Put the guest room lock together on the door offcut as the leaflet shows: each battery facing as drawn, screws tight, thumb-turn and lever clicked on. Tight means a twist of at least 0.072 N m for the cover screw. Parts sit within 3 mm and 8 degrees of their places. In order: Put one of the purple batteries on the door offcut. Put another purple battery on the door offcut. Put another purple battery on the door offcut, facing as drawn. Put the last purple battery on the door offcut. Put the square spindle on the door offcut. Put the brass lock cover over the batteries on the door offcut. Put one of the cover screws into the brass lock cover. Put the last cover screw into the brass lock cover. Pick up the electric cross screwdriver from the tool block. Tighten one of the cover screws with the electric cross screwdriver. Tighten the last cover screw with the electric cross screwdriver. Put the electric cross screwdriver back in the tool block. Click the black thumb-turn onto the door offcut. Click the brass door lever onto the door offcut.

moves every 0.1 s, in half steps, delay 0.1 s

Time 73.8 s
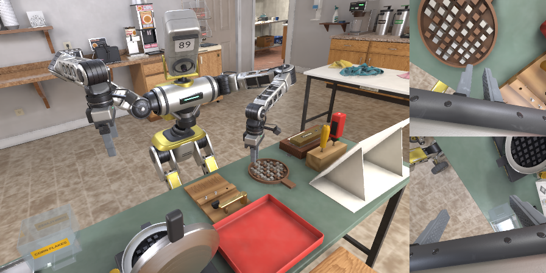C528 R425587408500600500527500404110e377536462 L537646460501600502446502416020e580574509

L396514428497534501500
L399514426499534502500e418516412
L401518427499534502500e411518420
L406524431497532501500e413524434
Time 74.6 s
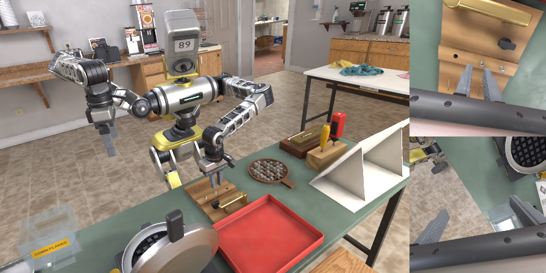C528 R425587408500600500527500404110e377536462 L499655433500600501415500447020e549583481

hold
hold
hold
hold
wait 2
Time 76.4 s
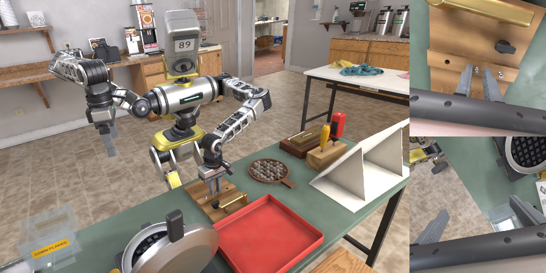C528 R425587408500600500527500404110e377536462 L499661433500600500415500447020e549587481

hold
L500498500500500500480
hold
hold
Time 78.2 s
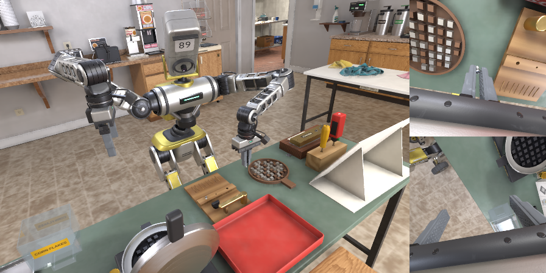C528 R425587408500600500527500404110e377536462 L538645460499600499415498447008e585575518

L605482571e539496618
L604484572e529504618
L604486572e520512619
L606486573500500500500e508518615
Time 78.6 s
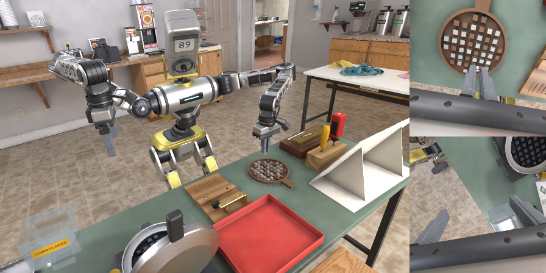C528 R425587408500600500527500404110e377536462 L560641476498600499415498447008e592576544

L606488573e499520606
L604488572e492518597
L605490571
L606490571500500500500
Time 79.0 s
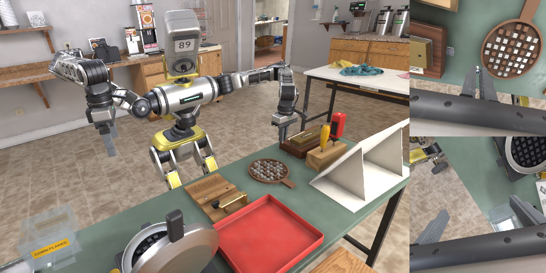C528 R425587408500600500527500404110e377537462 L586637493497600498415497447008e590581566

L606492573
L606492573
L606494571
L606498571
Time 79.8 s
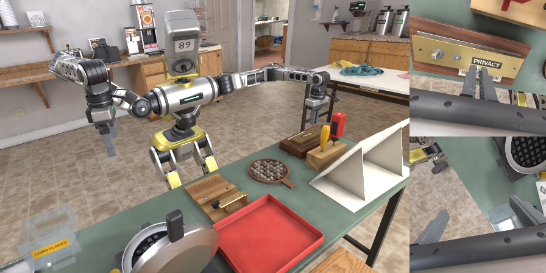C528 R425587408500600500527500404110e377536462 L629636524496600497415495447008e586586580

L600520565e511490470
L576530550e511490468
L549536530501500498500
L525524513
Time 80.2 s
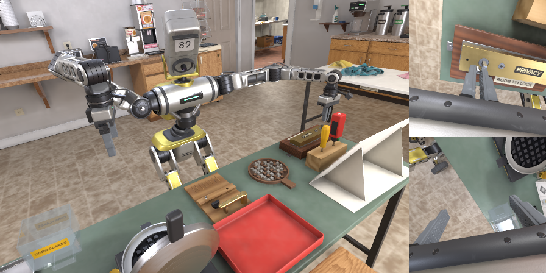C528 R425587408500600500527500404110e377536462 L647641536496600497415495447008e588585574

L509508503
hold
L500500500
hold
hold
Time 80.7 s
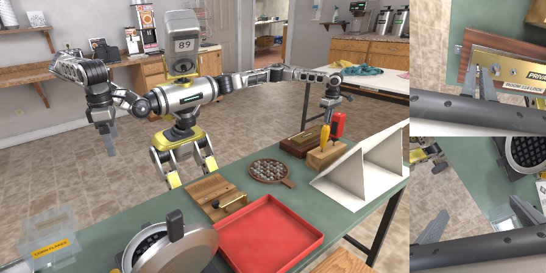C528 R425587408500600500527500404110e377536462 L649643537496600498415496447008e588585574

hold
L498502499
L496506499
L496510501
L497510501
L500510500
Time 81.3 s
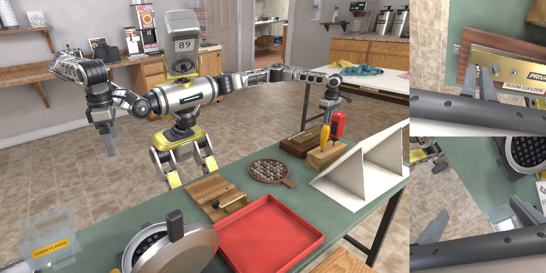C528 R425587408500600500527500404110e377536462 L649645537496600498415496447008e588585574

L500510500
L500510500
L502510501
L502510501
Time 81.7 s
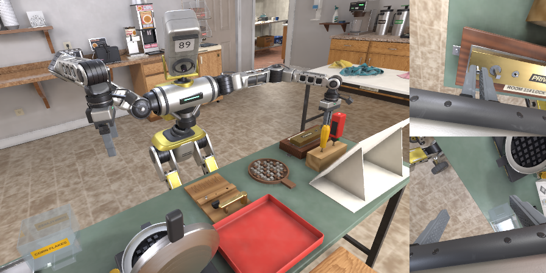C528 R425587408500600500527500404110e377536462 L649647537496600498415496447008e588585574

L501508498
L500510500
L500502500
hold
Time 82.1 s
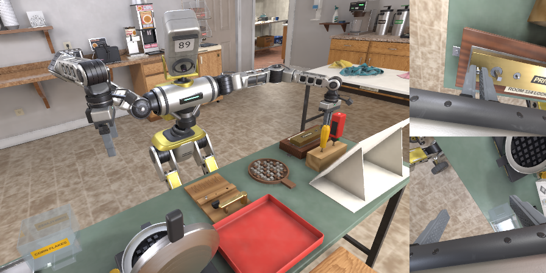C528 R425587408500600500527500404110e377536462 L649648537496600498415496447008e588586574

hold
hold
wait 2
L500488500
L498478499
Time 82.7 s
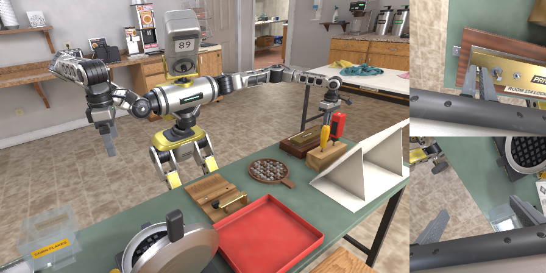C528 R425587408500600500527500404110e377536462 L649648537496600498415496447008e588585574

L498476499
L500480500
L500488500
hold
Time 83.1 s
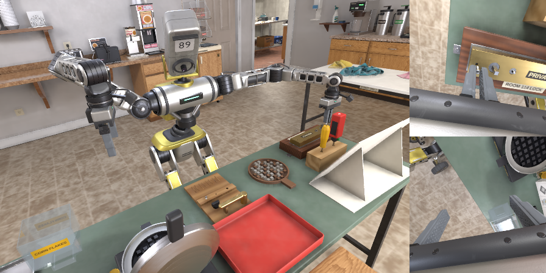C528 R425587408500600500527500404110e377536462 L649643537496600498415496447008e588585574

hold
L500500500
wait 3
L500502500
L500506500500498500500
L502510501
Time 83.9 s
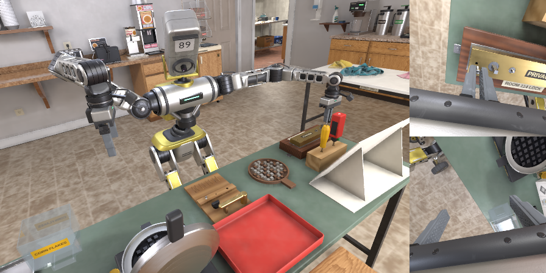C528 R425587408500600500527500404110e377536462 L649643537496600498416496446008e588585574

L502510501
L500510500
L498510499
L500510500
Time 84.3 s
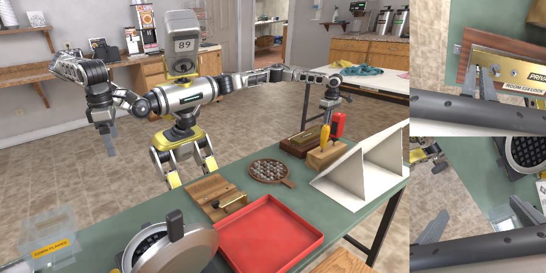C528 R425587408500600500527500404110e377536462 L649645537496600498416496446008e588585574

L500508500
L500508500
L500510500
L502510501
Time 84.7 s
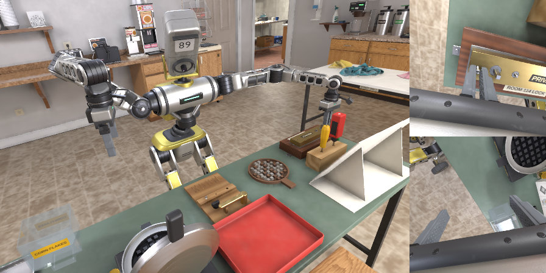C528 R425587408500600500527500404110e377536462 L649647537496600498416496446008e588586574

L502508501
L502510501
L500502500
hold
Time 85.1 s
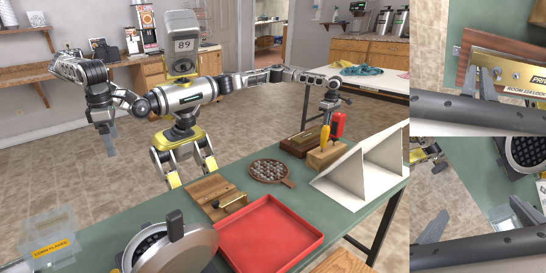C528 R425587408500600500527500404110e377536462 L649648537496600498416496446008e588586574

hold
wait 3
L500492500
L500484500
hold
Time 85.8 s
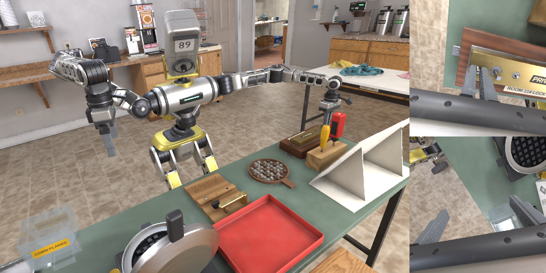C528 R425587408500600500527500404110e377536462 L649646537496600498416496446008e588586574

L500496500
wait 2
L500500500
L502502501
L502504501
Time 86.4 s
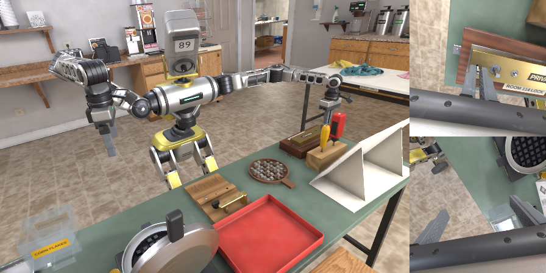C528 R425587408500600500527500404110e377536462 L649645537496600498416496446008e588585574

L500506500
L500506500
L499506502
L500508500
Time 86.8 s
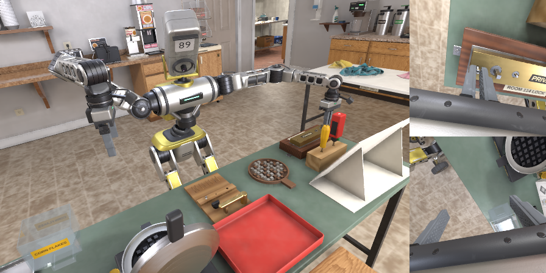C528 R425587408500600500527500404110e377536462 L649647537496600498416496446008e588586574

L502508501
L502508501
L500508500
L500508500
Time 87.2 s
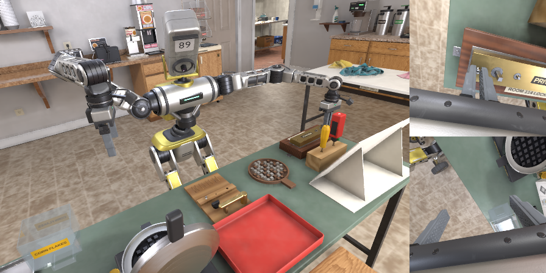C528 R425587408500600500527500404110e377536462 L649648537496600498416496446008e588586573

L500508500
hold
hold
hold
L500500500500500500510
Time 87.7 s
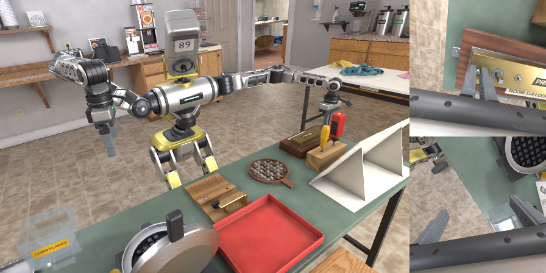C528 R425587408500600500527500404110e377536462 L649650537496600498416495446008e589586573

L500500500500500500509
hold
hold
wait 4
L498480499
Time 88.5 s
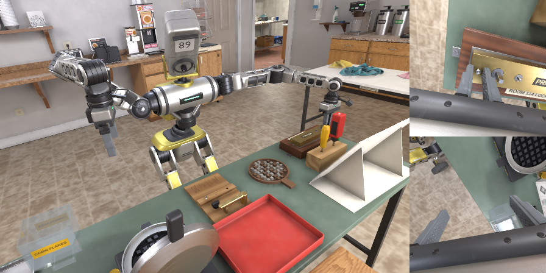C528 R425587408500600500527500404110e377536462 L649650537496600498416495446017e589586573

L491456495
L464440475
L436438454
L415450441
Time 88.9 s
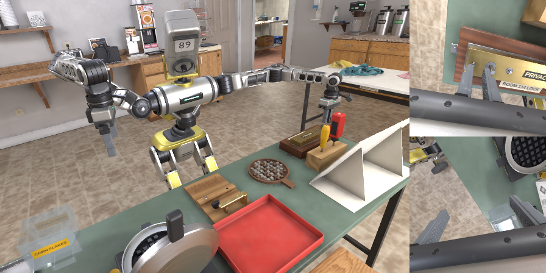C528 R425587408500600500527500404110e377536462 L644640534496600497416495446017e587585578

L402466434500500500503
L397478430
L396486428
L396492428
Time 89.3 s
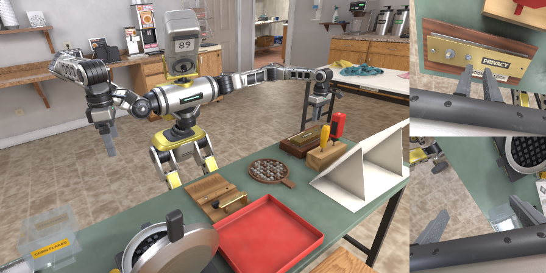C528 R425587408500600500527500404110e377536462 L623632519497600498416497446020e586586580

L394498427502500501500
L394502427e512484466
L394504427e515480457
L394504427e517478446
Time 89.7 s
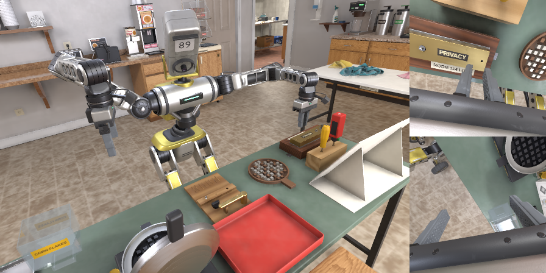C528 R425587408500600500527500404110e377536462 L600632503498600499416498446020e588583573

L394506427e517478434
L396508428e514474422
L396512428
L396512428500500500500
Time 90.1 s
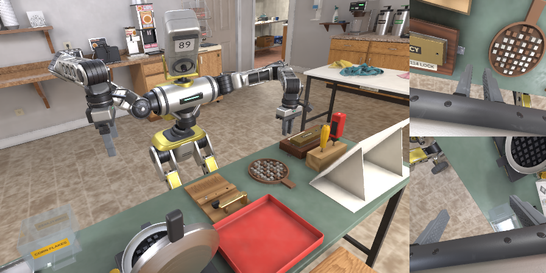C528 R425587408500600500527500404110e377536462 L577633487498600499416498446020e592577556

L396514428
L396514428
L398516428e478482386
L398516428
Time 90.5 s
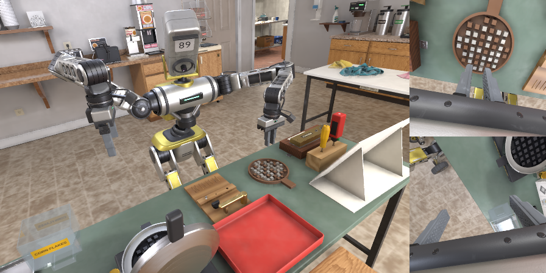C528 R425587408500600500527500404110e377536462 L555636472499600499416498446020e589574532

L398516428500500500500
L398520428
L398520428
L398522428498502499500e428504398
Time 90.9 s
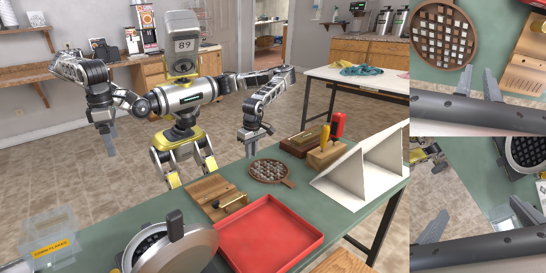C528 R425587408500600500527500404110e377536462 L532640456499600500416499446020e578574507

L398524428
L398526428
L400528429500500500500
L402530428
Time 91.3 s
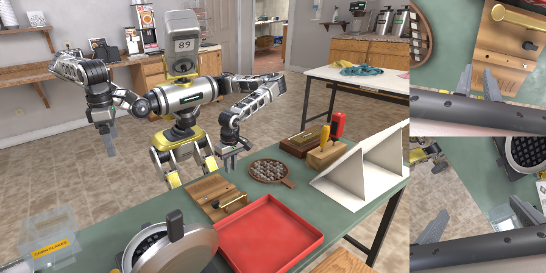C528 R425587408500600500527500404110e377536462 L510645441500600500415500447020e559578487

L406534431e397528443
L426536446
L451534464
L479522480
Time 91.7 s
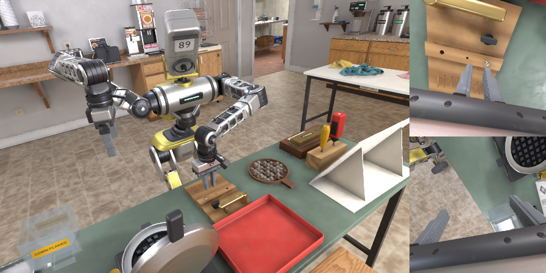C528 R425587408500600500527500404110e377536462 L491653428500600501415500447020e540584478

L494508492
L501500498
hold
hold
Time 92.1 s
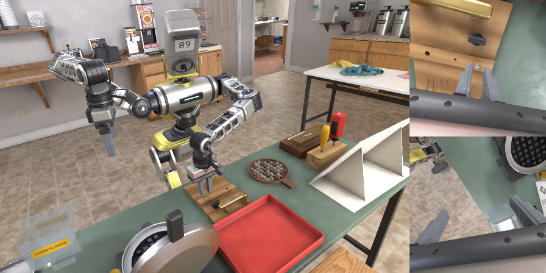C528 R425587408500600500527500404110e377536462 L490655427500600500415500447020e539585477

hold
hold
L500514500
L499528502
L499530502
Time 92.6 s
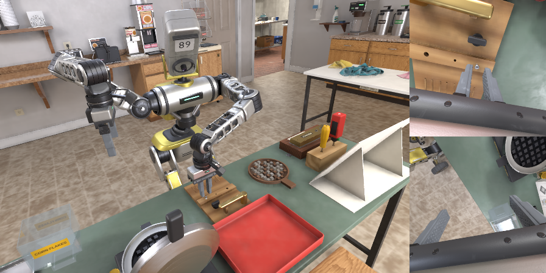C528 R425587408500600500527500404110e377536462 L490658427500600500415500447020e539587477

L502524501
L500514500
hold
L500500500
